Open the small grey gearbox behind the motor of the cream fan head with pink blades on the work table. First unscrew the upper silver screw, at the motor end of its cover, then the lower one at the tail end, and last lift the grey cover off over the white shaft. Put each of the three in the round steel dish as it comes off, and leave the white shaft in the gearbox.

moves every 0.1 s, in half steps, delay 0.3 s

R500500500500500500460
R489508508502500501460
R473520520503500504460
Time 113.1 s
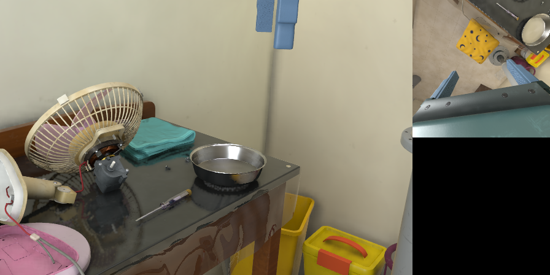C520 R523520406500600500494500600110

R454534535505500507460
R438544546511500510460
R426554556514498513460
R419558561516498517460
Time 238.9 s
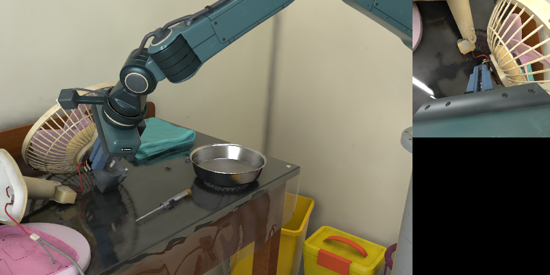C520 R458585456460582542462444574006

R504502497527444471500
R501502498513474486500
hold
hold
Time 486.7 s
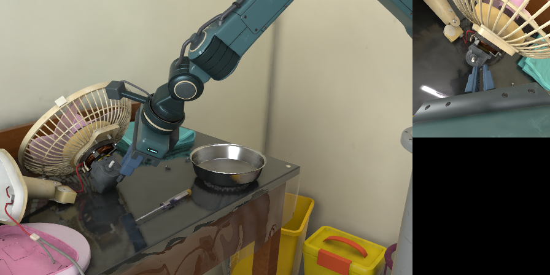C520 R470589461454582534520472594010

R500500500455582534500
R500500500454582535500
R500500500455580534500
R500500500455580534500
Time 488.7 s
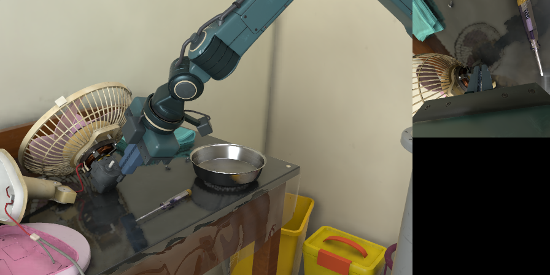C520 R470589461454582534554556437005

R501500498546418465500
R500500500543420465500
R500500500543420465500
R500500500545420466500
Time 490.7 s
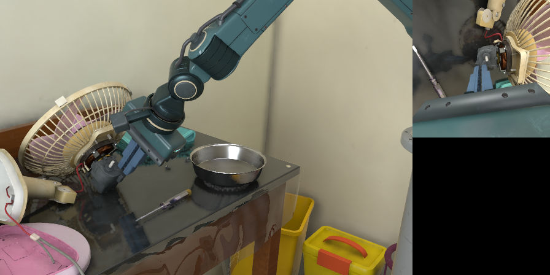C520 R470589461454582534418446520005

R500500500546418465500
R500500500546418465500
R500500500545418466500
R500500500545416466500
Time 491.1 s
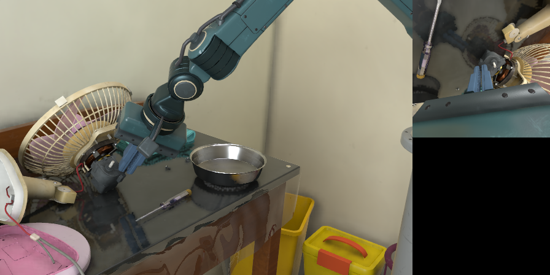C520 R470589461454582534413467463005

R500500500545420466500
R500500500544422468500
R498500499530448479500
R498500499513478491500
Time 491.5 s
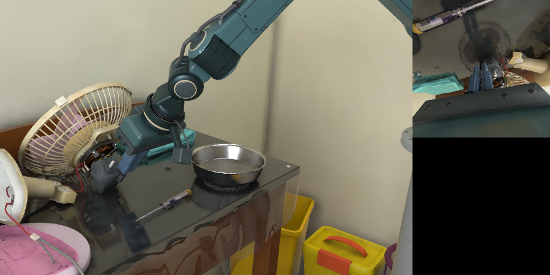C520 R470589461454582534447506415005

hold
hold
R500500500499500502510
R500500500499500502505
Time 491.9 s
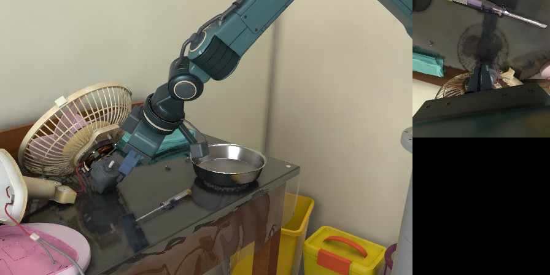C520 R470589461454582535477527406005

R500500500500500500500
hold
hold
hold
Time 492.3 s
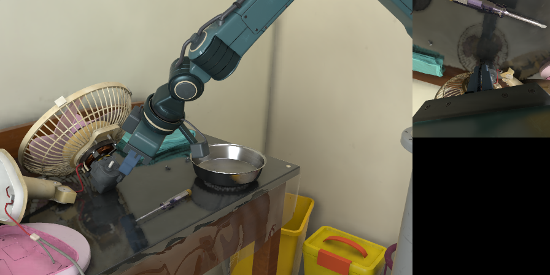C520 R470589461454582534477526406013

R500500500497504501500
R500500500483530512500
R499500502466560524500
R500500500457576533500
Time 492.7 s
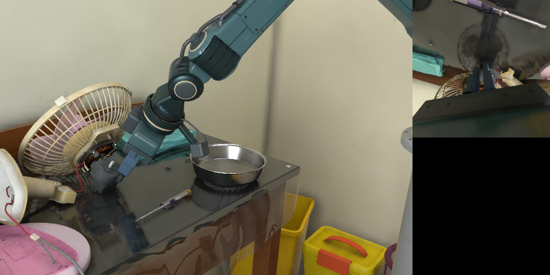C520 R470589461454582534476526406010

R500500500457580535500
R500500500455582534500
R500500500455582534500
R500500500455580534500
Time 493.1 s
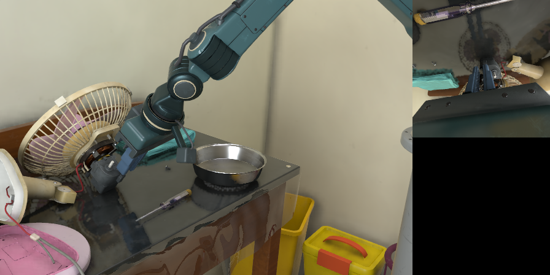C520 R470589461454582534432493427010

R500500500455580534500
R500500500455582534500
R500500500455582534500
R500500500455582534500
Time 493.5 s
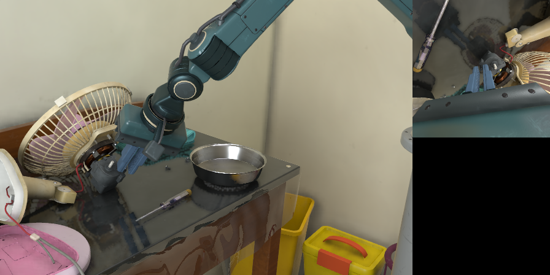C520 R470589461454582534412454492010

R500500500455580534500
R500500500455580534500
R500500500455580534500
R500500500455580534500
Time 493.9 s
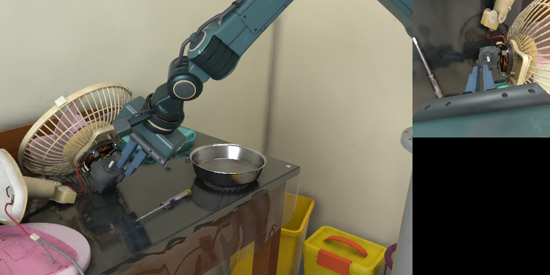C520 R470589461454582534434443548010

R500500500455582534500
R500500500455582534500
R500500500455580534500
R500500500455582534500
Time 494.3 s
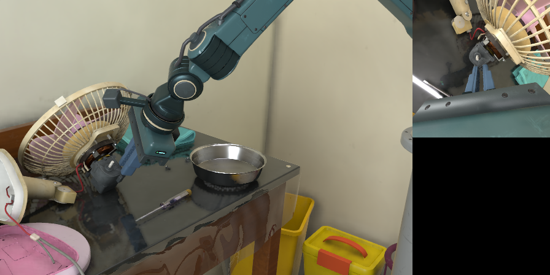C520 R470589461454582534489457589010

R500500500455582534500
R500500500455582534500
R500500500455582534500
R500500500455580534500
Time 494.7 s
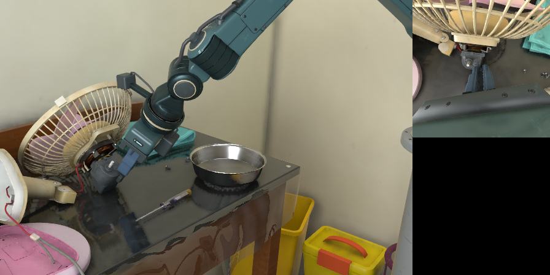C520 R470589461454582534549491587010

R500500500457580535500
R500500500454582535500
R500500500454582535500
R500500500455582534500
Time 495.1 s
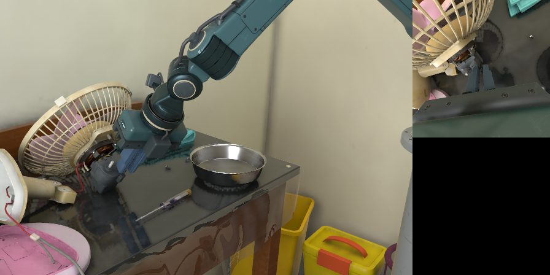C520 R470589461454582534586530542010

R500500500455582534500
R500500500455582534500
R500500500455580534490
R500500500455580534500
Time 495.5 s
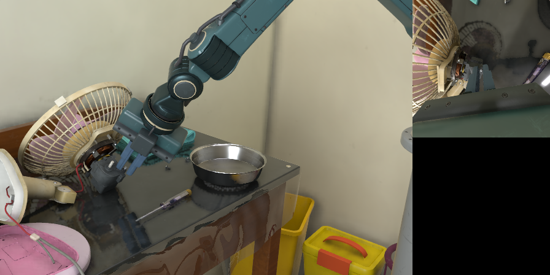C520 R470589461454582534580555476010

R500500500455580534500
R500500500464566529500
R500500500481536515500
R500500500503498499500
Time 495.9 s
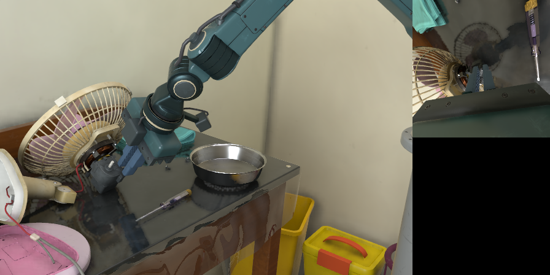C520 R470589461454582534530550419005

R500500500525456481500
R500500500539430470500
R500500500545420466500
R500500500545418466500
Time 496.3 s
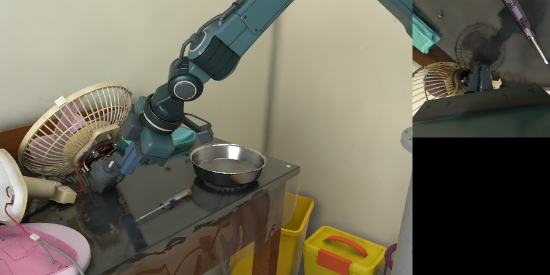C520 R470589461454582535533552421005

R500500500545418466500
R500500500545420466500
R500500500545420466500
R500500500545420466500
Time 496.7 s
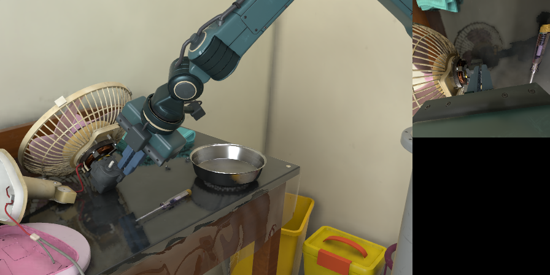C520 R470589461454582534579555474005

R500500500546418465500
R500500500546418465500
R500500500545418466500
R500500500543420465500
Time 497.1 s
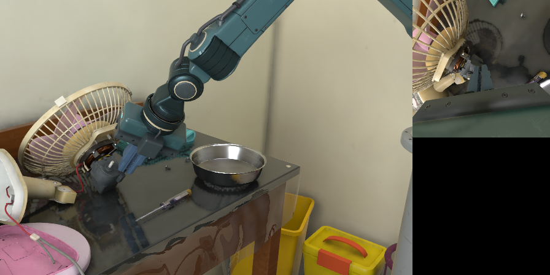C520 R470589461454582535586532539005

R500500500545420466500
R500500500546418465500
R500500500546418465500
R500500500545418466500
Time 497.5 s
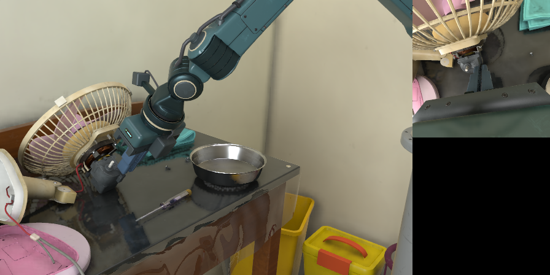C520 R470589461454582534552493585005

R500500500545418466500
R502500501545418466500
R502500501545420466500
R500500500545420466500
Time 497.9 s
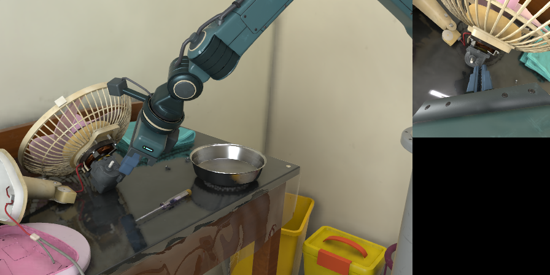C520 R470589461454582534491458590005

R500500500545420466500
R500500500545418466500
R500500500545416466500
R500500500546418465500
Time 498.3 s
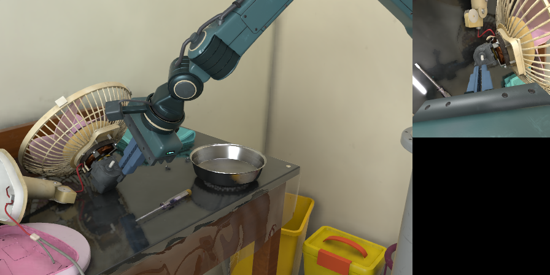C520 R470589461454582534436443551005

R500500500546418465500
R498500499545418466500
R498500499545418466500
R498500499545418466500
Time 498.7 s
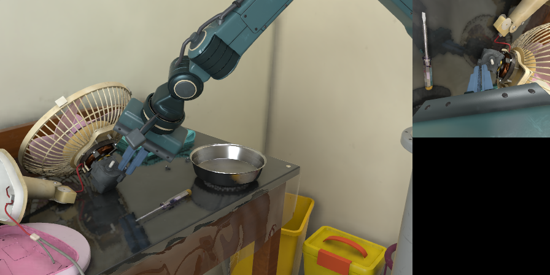C520 R470589461455582534411456487005

R498500499544418468500
R500500500544418468500
R500500500545418466500
R500500500544424468500
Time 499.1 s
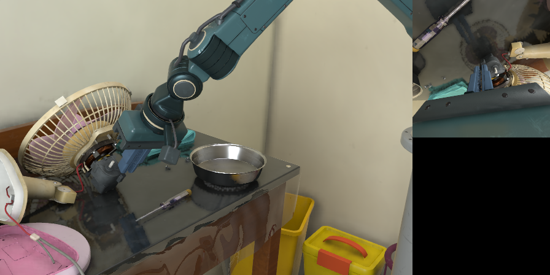C520 R470589461454582534430491429005

R500500500530448479500
R500500500511478490500
hold
R500500500500500500500
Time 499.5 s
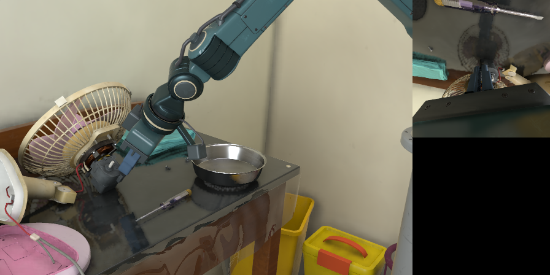C520 R470589461454582534476526406005

hold
R500500500500500500510
R500500500500500500505
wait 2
R500500500497504501500
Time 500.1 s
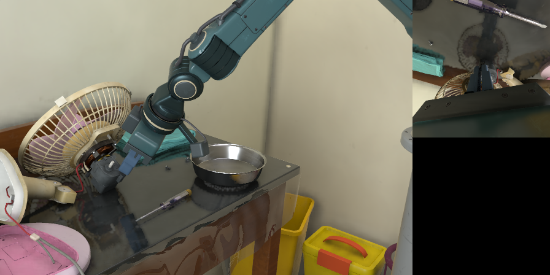C520 R470589461454582534477526406006

R500500500483530512500
R500500500467560526500
R500500500457576533500
R500500500455580534500
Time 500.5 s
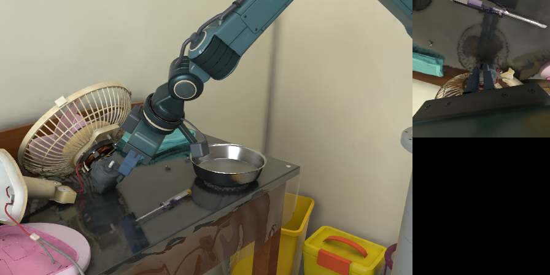C520 R470589461454582534474524407010

R499500502455580534500
R500500500455582534500
R500500500455582534500
R500500500455582534500
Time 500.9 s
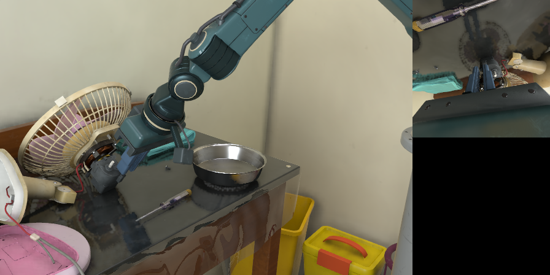C520 R470589461454582534423482438010

R500500500455582534500
R500500500455580534500
R500500500455582534500
R500500500455580534500
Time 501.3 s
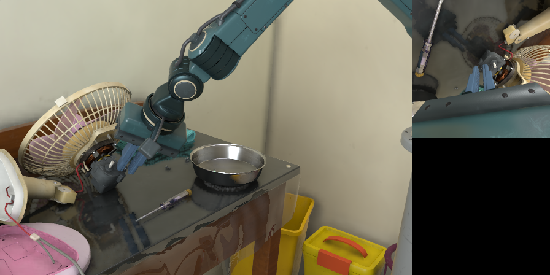C520 R470589461454582534412454492010

R500500500455582534500
R500500500455582534500
R500500500455580534500
R500500500454580535500
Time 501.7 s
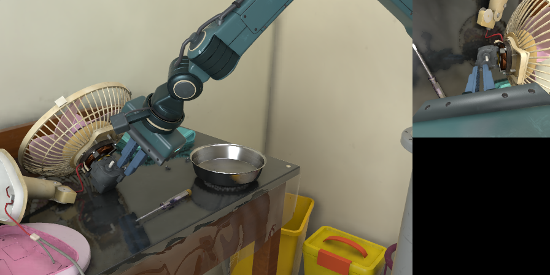C520 R470589461454582534439443555010

R500500500454582535500
R500500500455582534500
R500500500455580534500
R500500500455580534500
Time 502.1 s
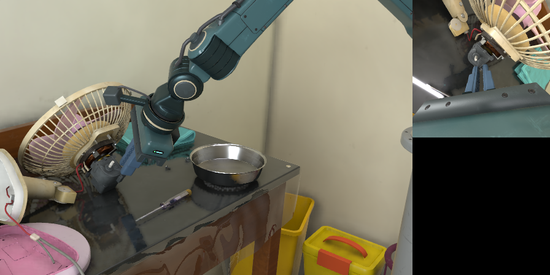C520 R470589461454582534505464593010

R500500500455582534500
R500500500455582534500
R500500500455582534500
R500500500454582535500
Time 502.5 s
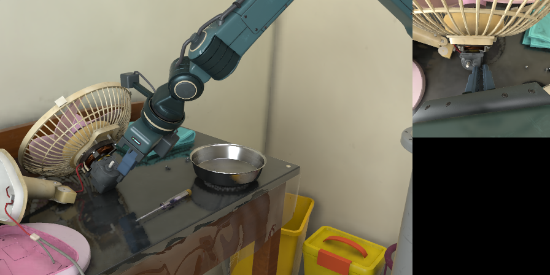C520 R470589461454582534555496583010

R500500500454582535500
R500500500455580534500
R500500500455580534500
R500500500455580534500
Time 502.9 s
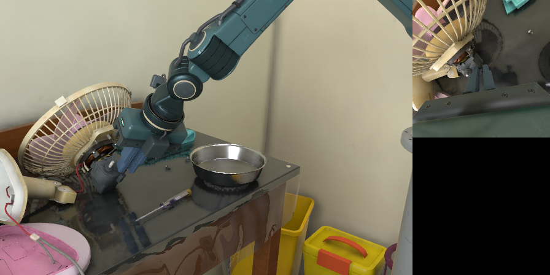C520 R470589461454582535587535534010

R500500500455580534500
R500500500455582534490
R500500500455582534500
R500500500455582534500
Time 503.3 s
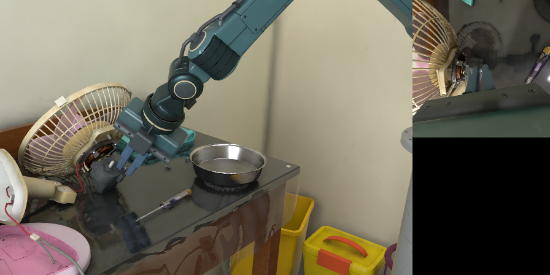C520 R470589461454582534577556469010

R500500500464566529500
R500500500479536516500
R500500500503496499500
R500500500525456481500
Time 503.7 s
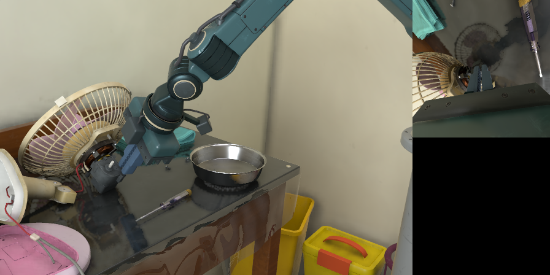C520 R470589461454582534524549416005

R500500500539430470500
R500500500545420466500
R500500500545418466500
R500500500545418466500
